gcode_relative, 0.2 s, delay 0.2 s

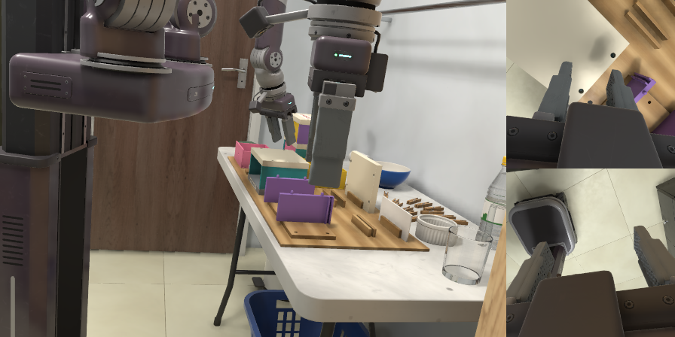R 343 -407 1021, 0 0 -100, 0 -100 0, 94. L 304 403 906, 30 27 -91, 73 -68 4, 42. Base. Camera 299 -908 1124, -5 97 -23, 99 8 11

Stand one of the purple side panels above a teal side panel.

T2 G91 G1 X4.0 Y-16.7 Z-5.7 A-2.7 B5.0 C-5.9 S42.0
